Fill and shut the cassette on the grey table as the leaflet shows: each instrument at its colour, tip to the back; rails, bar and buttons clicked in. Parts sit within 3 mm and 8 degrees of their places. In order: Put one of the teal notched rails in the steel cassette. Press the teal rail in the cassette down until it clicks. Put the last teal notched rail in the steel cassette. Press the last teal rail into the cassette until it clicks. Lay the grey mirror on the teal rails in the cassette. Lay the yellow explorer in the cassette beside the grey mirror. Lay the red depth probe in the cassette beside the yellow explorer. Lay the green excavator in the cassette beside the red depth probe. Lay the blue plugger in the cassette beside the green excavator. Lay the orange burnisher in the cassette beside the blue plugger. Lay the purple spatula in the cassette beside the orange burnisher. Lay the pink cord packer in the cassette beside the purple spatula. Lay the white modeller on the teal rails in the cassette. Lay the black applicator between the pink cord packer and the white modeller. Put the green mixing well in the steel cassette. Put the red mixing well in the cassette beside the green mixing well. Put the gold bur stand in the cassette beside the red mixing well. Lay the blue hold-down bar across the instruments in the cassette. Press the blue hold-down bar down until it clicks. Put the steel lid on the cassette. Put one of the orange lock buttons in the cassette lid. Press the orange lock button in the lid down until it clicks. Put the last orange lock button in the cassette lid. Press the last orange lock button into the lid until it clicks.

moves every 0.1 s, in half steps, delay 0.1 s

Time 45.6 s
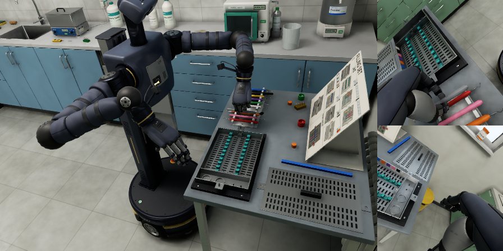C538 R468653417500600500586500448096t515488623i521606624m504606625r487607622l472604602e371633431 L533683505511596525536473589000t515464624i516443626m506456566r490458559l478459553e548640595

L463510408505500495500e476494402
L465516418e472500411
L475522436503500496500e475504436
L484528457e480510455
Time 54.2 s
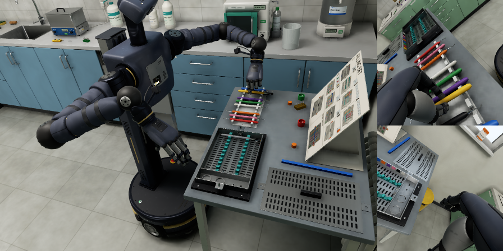C538 R468653418500600500586500448096t515488623i521606624m504606625r487607622l472604602e371633431 L555689554502600503537496593000t515465624i516444626m507456565r490458559l479459553e536645645

L469476419e530500446
L467484410e532506436
L463488406498500500500e531506426
L463490406e527504425
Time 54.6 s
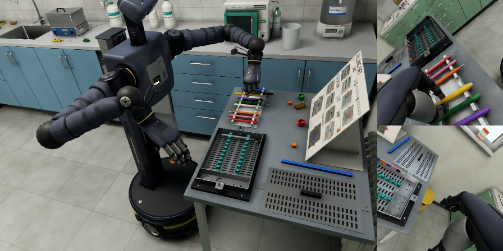C538 R468653418500600500586500448096t515488623i521606624m504606625r487607622l472604602e371633431 L548684536501600502537498593000t515465624i516444626m507456565r490458559l479459553e543646630

L463494408496500501500e524500421
L461496407
L461498405
L463500406496500499500
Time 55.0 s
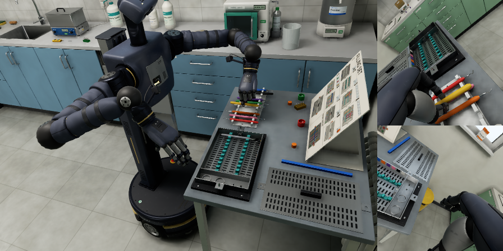C538 R468653418500600500586500448096t515488623i521606624m504606625r487607622l472604602e371633431 L540683518500600501537499593000t515465624i516444626m507456565r490458559l479459553e546646617

L463504408
L463506408
L465508410498500502500e494498414
L466510414496500501500
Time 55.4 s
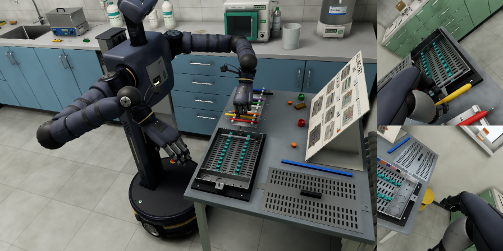C538 R468653418500600500586500448096t515488623i521606624m504606625r487607622l472604602e371633431 L532684497500600500537501593000t515465624i516444626m507456565r490458559l479459553e547647597

L470512427
L476516442
L485522462
L491528478
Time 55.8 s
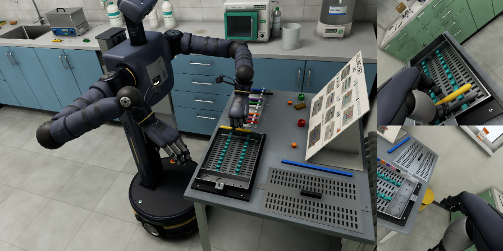C538 R468653417500600500586500448096t515488623i521606624m504606625r487607622l472604602e371632431 L525687479499600498538502593000t515465624i516444626m507456565r490458559l479459553e544648579

L497528492
L500524498
hold
L500504502
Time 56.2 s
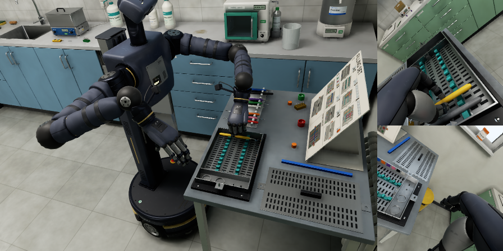C538 R468653418500600500586500448096t515488623i521606624m504606625r487607622l472604602e371632431 L524692477499600498537502593000t515465624i516444626m507456565r490458559l479459553e543651578

hold
hold
L500506500498498500500
L500512500498496500500
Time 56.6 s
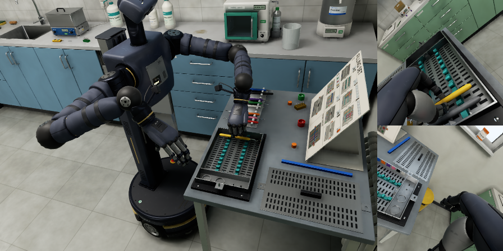C538 R468653418500600500586500448096t515488623i521606624m504606625r487607622l472604602e371632431 L524693477499600497537503593000t515465624i516444626m507456565r490458559l479459553e543651578

L500514500
L500510500
L500508500
Lt500495499i501506498
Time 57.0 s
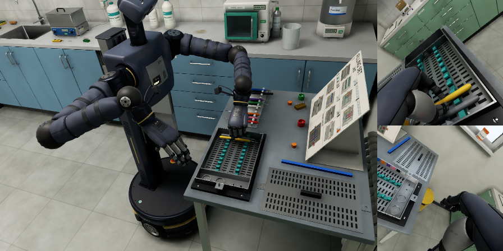C538 R468653418500600500586500448096t515488623i521606624m504606625r487607622l472604602e371632431 L524696477499600497536503593000t515465624i516444626m507456565r490458559l479459553e543653579

L500502502t500498500i500502500
Lt500501500i500499500
Lt501502500i500498500
Lt501504500i500497499
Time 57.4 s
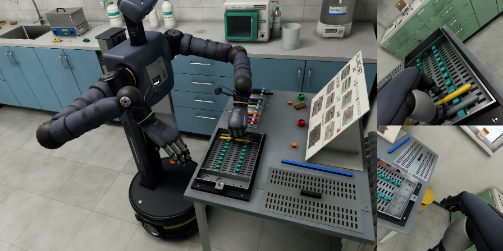C538 R468653418500600500586500448096t515488623i521606624m504606625r487607622l472604602e371632431 L524696477499600497536503593001t515465624i516442626m507456565r490458559l479459553e543653579

Lt500504500
Lt500505500i499498500
hold
Lt500506501i500499500
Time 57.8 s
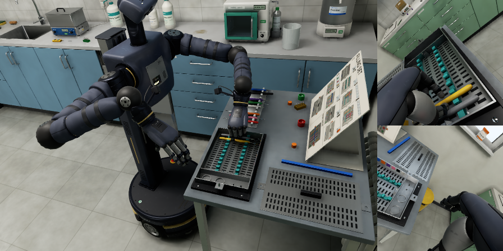C538 R468653417500600500586500448096t515488623i521606624m504606625r487607622l472604602e371632431 L524696477499600497536503593003t515466623i515439626m507456565r490458559l479459553e543653579

Lt500506501
L502498500t500507501
L502496500
L500494502t500507501
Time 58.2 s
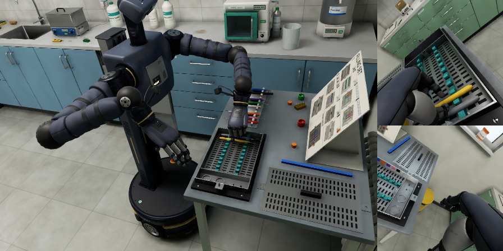C538 R468653417500600500586500448096t515488623i521606624m504606625r487607622l472604602e371632431 L524696477499600497536503593005t516468623i516439626m507456565r490458559l479459553e543653579

hold
L502498502t500505501
Lt500505502
hold
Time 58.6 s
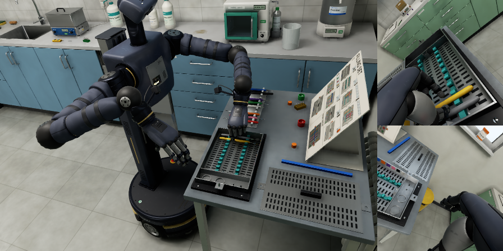C538 R468653417500600500586500448096t515488623i521606624m504606625r487607622l472604602e371632431 L524695477499600497536503593007t516470624i516439626m507456565r490458559l479459553e543653579

hold
Lt499505501
hold
Ri499500500m500493500r500499500
Ri497500500m500467494r500480501l501492504
Ri495500500m501444473r501448487l503463506 Lt498505501
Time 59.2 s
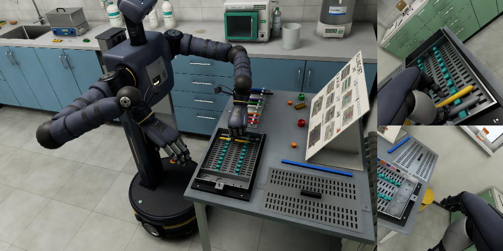C538 R468653417500600500586500448096t515488623i520606624m504596625r487602622l472603603e371632431 L524695477499600497536503593007t516469624i516439626m507456565r490458559l479459553e543653579

Ri495500500m502448456r502436457l507439486
Rm502470459r502456447l507444457
Rm501491477r502484459l505472452
Rm501498492r501498485l501496470
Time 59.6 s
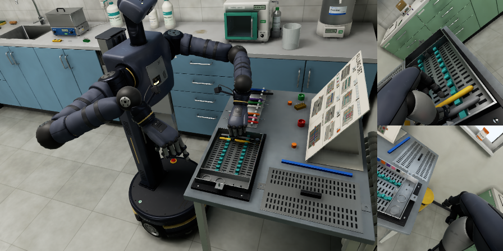C538 R468653418500600500586500448072t515488623i515605624m506544580r490540572l480538570e371632431 L524695477499600497536503593007t515469625i516439626m507456565r490458559l479459553e543653579

Rm500499495r500500498l500500493
Rr500500498l500500498
Rm500500497r500500498l500500498
Rl500500498 Lt498505500
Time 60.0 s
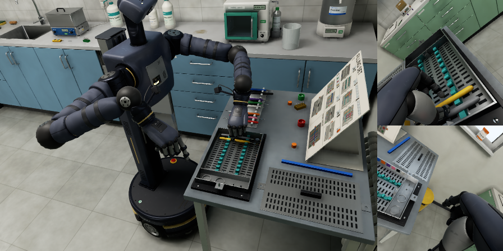C538 R468653417500600500586500448072t515488623i515605624m506543575r490540569l479539561e371632431 L524695477499600497536503593007t515469625i516439626m507456565r490458559l479459553e543653579

Rr500500498l500500499
hold
Lt498504501
hold
Lt499504501
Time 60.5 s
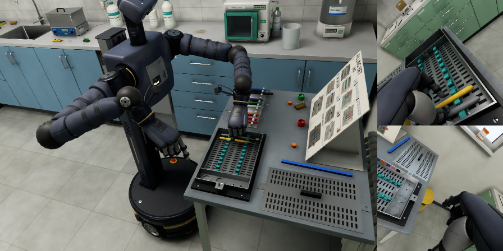C538 R468653418500600500586500448072t515488623i515605624m506544574r490540566l479539560e371632431 L524695477499600497536503593007t515470624i516439626m507456565r490458559l479459553e543653579

R503500505t500507502i500487502 L500494500
R510502514500502500500t500512502i500483502 L500482500
R521506525500504500500t500511501i500484501 L503464507500500500500e506476501
R532510541500510500500t500511500i500489500 L508450517500496500500t501496500i500499500m500501503r500500502l500501502e510466512
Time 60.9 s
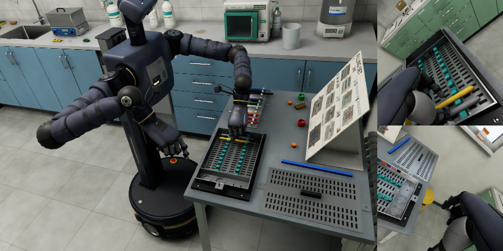C538 R469654419500600500585500447057t515496625i515592626m506544574r490540566l479539560e373632431 L524692477499600497536503593010t514473625i516439626m507456565r490458559l479459553e544650579

R544512559500518500500t500509500i500489500 L513444534500490500500m500500505r500500503l500501504
R554514571500528500500t500510500i500488500 L524446560500480500500m500500504r500500504
R563518580500536500500t500511500i500489500 L533450580500472500500t501498500m500500502r500500503l500500503
R565518582498538500500t500509500i500488500 L539456591502466500500m500500502
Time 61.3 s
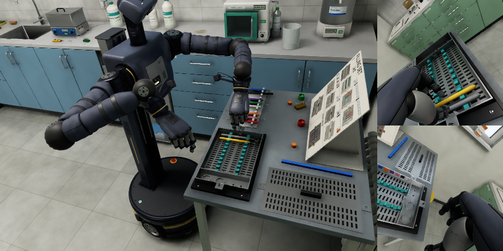C538 R480657433500600500575500434038t515508625i515578626m506544574r490540566l479539560e390630425 L528681487500600497525503597007t515469625i516438626m507456569r490459562l478460557e547644592

R563518582498538500500t500509500i500487500e631476487 L539462593502464500500r500500502l500500502
R561520580500538500500t500509500i500489500 L537466592502464500500m499500502
R563520580500538498500t500510500e642474512 L539468593502464500500m499500502r500500502e494474594
R563522582500538498500t500511500e637454530 L539470595502464500500m500500502r500501501e484476595
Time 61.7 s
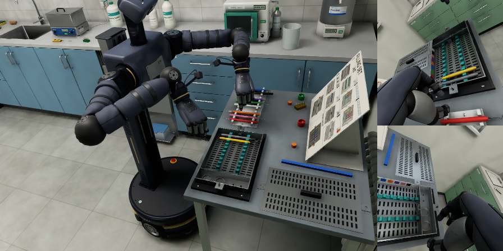C538 R492661448500600499556500417022t515517625i515565626m506544574r490540566l479539560e412626424 L536673505501600498501502600006t515468625i516438626m507457571r490459564l478460558e548640608

R563520582500538500500t500509500i500498500e631438545 L541472597502464500500m500500502l501501501e481482592
R561520580500538500500t501510498i502489497m500500499r500501499l500500499e626434563 L539474597502464502500m500500502r500501501e475486589
R561522580500538500500t500503500i500499500m499500500r500501500l501500500e618438576 L539474595502464502500e470486585
R561524580500538500500t500503500m499500500e608440588 L539474595502464500500e466488582
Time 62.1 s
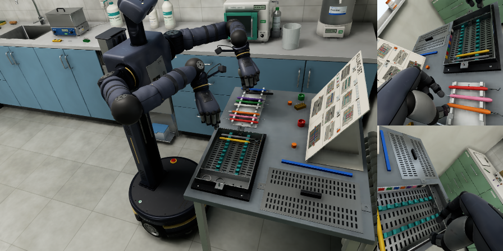C538 R508666468500600499526499404005t516530624i516557625m506544574r490540566l478539559e448611438 L546666529500600498470502595006t515468625i516438626m506457574r490460566l479461560e542635634

R561526580500536500500i499506501m500500501e600446601 L539476595502464500500e461490577
R561526578500538500500e594468605 L541478595502464500500e459492573
R561526578500538498500e589510594 L541478595502464500500e456494568
R560530577500536498500e582542587 L539478595502464500500
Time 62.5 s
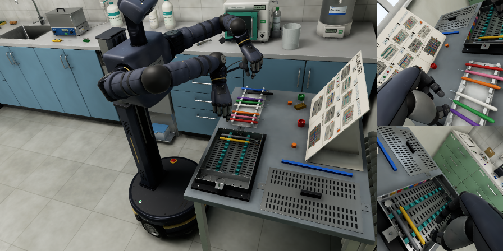C538 R521672486500600498497498400006t516531625i516561625m506544575r490541566l479539560e469605460 L555661550501600499444501583006t515468625i516438626m506457574r490460566l479461560e533633650

R558536573500536500500e575562584 L539478595502464500500
R554538571500534500500e565576580 L541480595502464500500
R548538561500528498500e552578572 L539480593500466500500
R538540548500520498500 L534482584500470500500
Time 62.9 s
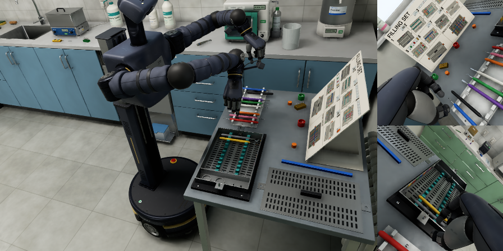C538 R534680502499600498471498404006t516532625i516562625m506544575r490541566l479539560e484621478 L564657571500600500424501565006t515468625i516438626m506457574r490460566l479461560e522633663

R526538532500512498500 L528484571502478500500
R514530516500506498500 L522488556502486500500
R505520505 L517490539
L511494524500498500500
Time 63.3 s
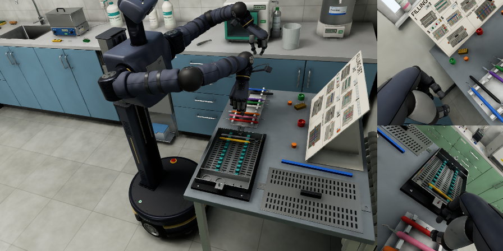C538 R539687508499600498463498407006t516532625i516562625m506544575r490541566l479539560e487626485 L570654585500600500415500553006t515468625i516438626m506457574r490460566l479461560e517633667

R500502500 L506496513500498500500
R500500500500500500500
hold
hold
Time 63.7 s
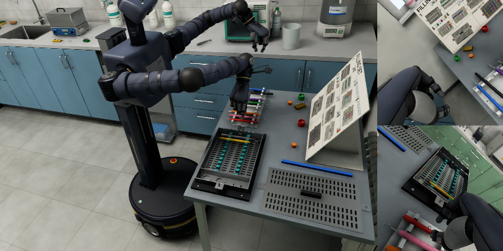C538 R539688508500600498463498407006t516532625i516562625m506544575r490541566l479539560e487627485 L571653589500600500414500552006t515468625i516438626m506457574r490460566l479461560e515633668

R500518500e500518498
R500536500e501538496
R500538500e502538498 L500500500
R500530500e502520502
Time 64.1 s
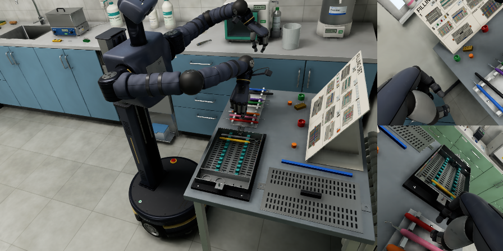C538 R539692508499600498463498407006t516532625i516562625m506544575r490541566l479539560e487631485 L571653589500600500415500552006t515468625i516438626m506457574r490460566l479461560e515634668

R498522500e500512500
R498518500e500510500
R500510500e502506502
hold
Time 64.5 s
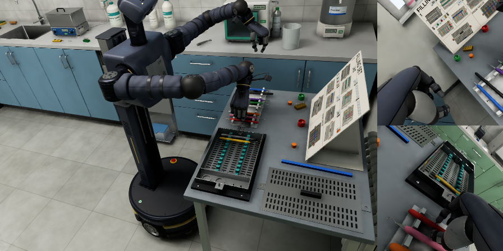C538 R539698508499600498463498407006t516532625i516562625m506544575r490541566l479539560e487635485 L571653589500600500415500552006t515468625i516438626m506457574r490460566l479461560e515633668

hold
Rt499506499i500497500
Rt499506500i500496501
Ri500496500
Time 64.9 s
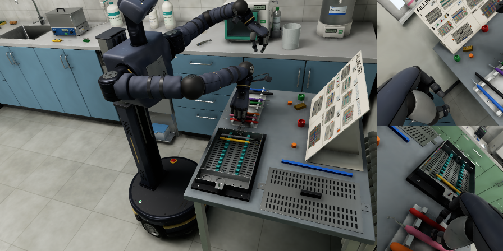C538 R539698508499600498463498407003t515534624i516561625m506544575r490541566l479539560e487635485 L571653589500600500415500552006t515468625i516438626m506457574r490460566l479461560e515633668

Rt500502500i500495500
Rt501503498i501495498m500500499r500500499
Rt501507497i501493497m500500497r500500497l500500498
Rl500500497
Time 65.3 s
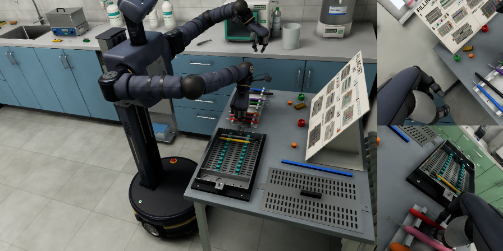C538 R539698508499600498463498407000t515536624i516558625m506544574r490541565l479539559e487635485 L571653589500600500415500552006t515468625i516438626m506457574r490460566l479461560e515633668

Rt501509498i501493498m500500497r500500497
Rm500500497r500500497l501500497
Rm500500497r500500497
Rt500507498m500500497r500500497l500501498
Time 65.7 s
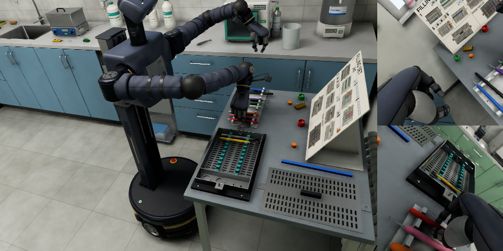C538 R539698508499600498463498407000t515537624i516558626m506544571r490540562l479539556e487635485 L571653589500600500415500552006t515468625i516438626m506457574r490460566l479461560e515633668

R500496500
R500486500m500500497r500501498l500501499
R500472498500498500500
R497456495500490500500t501507498m500500497l500501499
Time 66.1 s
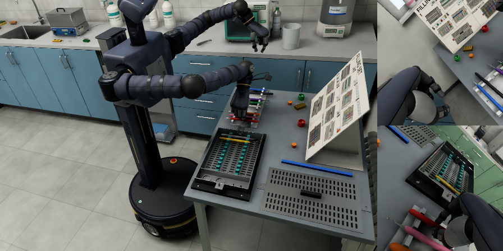C538 R539696508499600498463498407000t515537624i516558626m506544567r490541560l479540554e487634485 L571653589500600500415500552006t515468625i516438626m506457574r490460566l479461560e515633668

R495448491500482500500
R492450485500474500500
R489458478502466500500
R488462474502464500500
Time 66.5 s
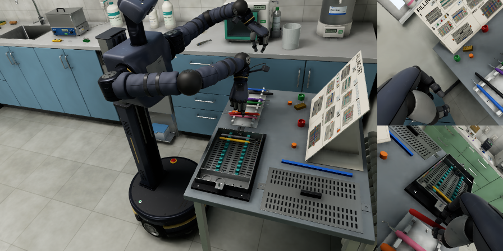C538 R538685506500600498478498402000t515537624i516558626m506544565r490541559l479541553e486627480 L571653589500600500415500552006t515468625i516438626m506457574r490460566l479461560e515633668

R486464470500464500500
R485466467500462500500e466446453
R483468467500462500500e462432458
R483468465500464500500e457436459
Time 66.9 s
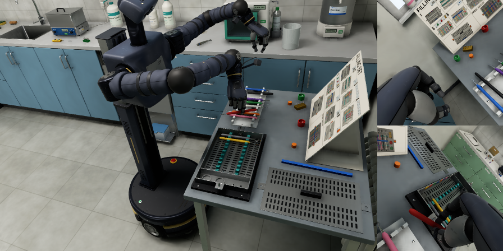C538 R534677498501600499511499401000t515537624i516558626m506544565r490541559l479541553e477613467 L571653589500600500415500552006t515468625i516438626m506457574r490460566l479461560e515633668

R483470465502464502500e454454455
R483472463502464502500
R483474463500464500500
R485476465500468500500
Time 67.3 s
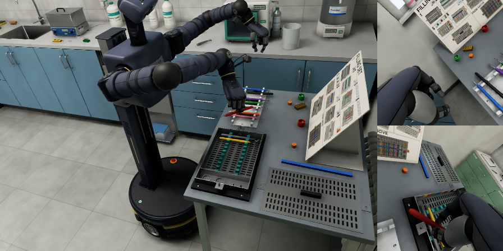C538 R531670490500600499538499407000t515537624i516558626m506544565r490541559l479541553e467606457 L571653589500600500415500552006t515468625i516438626m506457574r490460566l479461560e515633668

R484478469502472500500
R486480472502476500500
R488482472500484500500
R492490483500492500500
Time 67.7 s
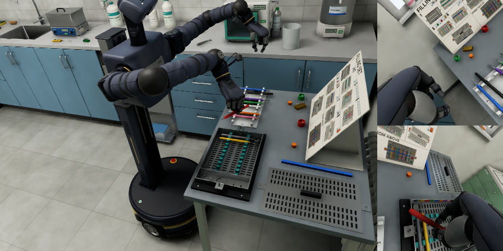C538 R528666484500600500554500416000t515537624i516558626m506544565r490541559l479541553e458604448 L571653589500600500415500552006t515468625i516438626m506457574r490460566l479461560e515633668

hold
hold
hold
R496506512510500503500
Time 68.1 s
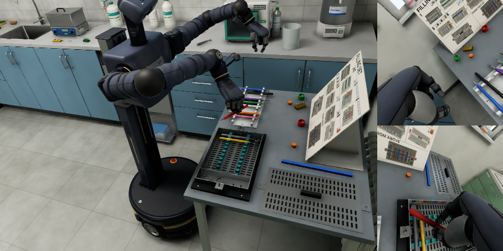C538 R527666483500600500555500416000t515537624i516558626m506544565r490541559l479541553e457604448 L571653589500600500415500552006t515468625i516438626m506457574r490460566l479461560e515633668

R492514525520500505500
R493518537527500506500
R491518545533500509500
R491514549537502509500
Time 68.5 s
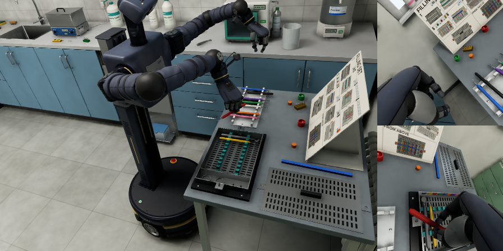C538 R526669490496599516554516418000t515537624i516558626m506544565r490541559l479541553e457607446 L571653589500600500415500552006t515468625i516438626m506457574r490460566l479461560e515633668

R491510549537502507500
R491506551537502507500
R491502551537504507500
R493496549538506505500
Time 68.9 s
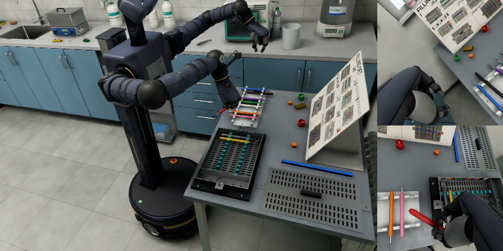C538 R523670503490590543551542425000t515537624i516558626m506544565r490541559l479541553e457613444 L571653589500600500415500552006t515468625i516438626m506457574r490460566l479461560e515633668

R495492548538506505500
R497488546536506505500
R499484546536508505500
R500480544538508505500
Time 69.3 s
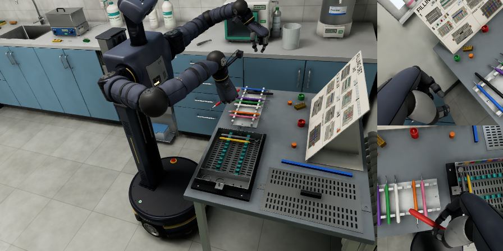C538 R523667516490572569545565439000t515537624i516558626m506544565r490541559l479541553e458621442 L571653589500600500415500552006t515468625i516438626m506457574r490460566l479461560e515633668

R502478543538508505500
R502474539536510505500
R505470537536510505500
R507466535536512505500
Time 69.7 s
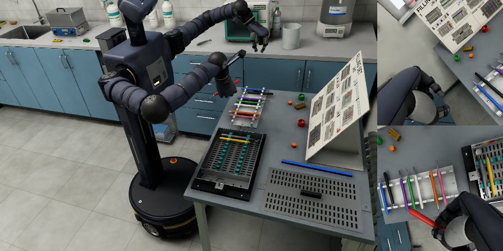C538 R523661526493549587538582456000t515537624i516558626m506544565r490541559l479541553e458627441 L571653589500600500415500552006t515468625i516438626m506457574r490460566l479461560e515633668

R510464532536514505500e497516495
R512464526536514505500
R515460522534514505500
R515460520534514505500
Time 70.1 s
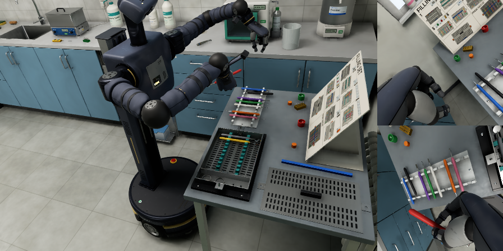C538 R526653532501528596531591474000t515537624i516558626m506544565r490541559l479541553e457630440 L571653589500600500415500552006t515468625i516438626m506457574r490460566l479461560e515633668

R517458519534514505500
R520458513534516505500
R521456507534516505500
R522456501533518507500
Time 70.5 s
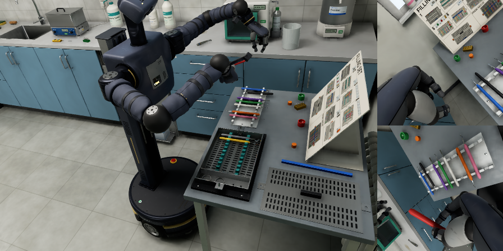C538 R531641536513500599525597497000t515537624i516558626m506544565r490541559l479541553e457636440 L571653589500600500415500552006t515468625i516438626m506457574r490460566l479461560e515633668

R524456499533518507500
R527458496531518507500
R527458492531518507500
R528460488531520507500
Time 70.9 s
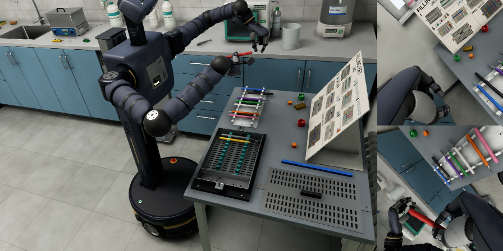C538 R538630534527477593521596518000t515537624i516558626m506544565r490541559l479541553e457639440 L571653589500600500415500552006t515468625i516438626m506457574r490460566l479461560e515633668

R529460484531520509500
R529464480531520509500
R532466476529522508500
R533468470529522510500
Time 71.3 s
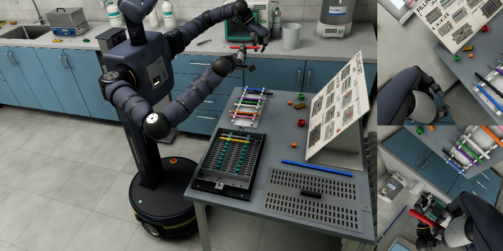C538 R544623530541461582519592534000t515537624i516558626m506544565r490541559l479541553e457641440 L571653589500600500415500552006t515468625i516438626m506457574r490460566l479461560e515633668

R531470468529522510500
R529474464529522510500
R530476462529522512500
R530480460529522512500
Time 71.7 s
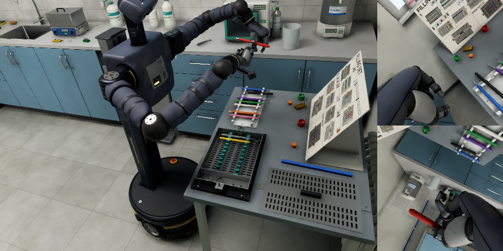C538 R553615521560448561518583553000t515537624i516558626m506544565r490541559l479541553e455641438 L571653589500600500415500552006t515468625i516438626m506457574r490460566l479461560e515633668

R530484458527522512500
R531488454526522514500
R529490452526522514500
R527496451526522514500
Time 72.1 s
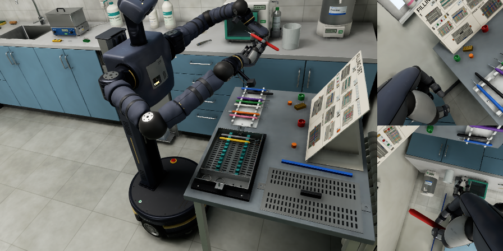C538 R560612512572445542520574564000t515537624i516558626m506544565r490541559l479541553e453638437 L571653589500600500415500552006t515468625i516438626m506457574r490460566l479461560e515633668

R525500451526522516500
R524504449526522518500
R522506449526522518500
R520510448524522518500
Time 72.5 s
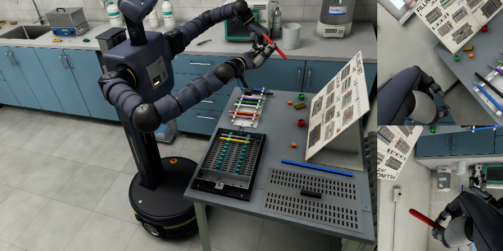C538 R566613498585449515524561575000t515537624i516558626m506544565r490541559l479541553e450626435 L571653589500600500415500552006t515468625i516438626m506457574r490460566l479461560e515633668

R520514448523522520500
R518518448523520520500
R513522449523520520500
R511528451523522522500
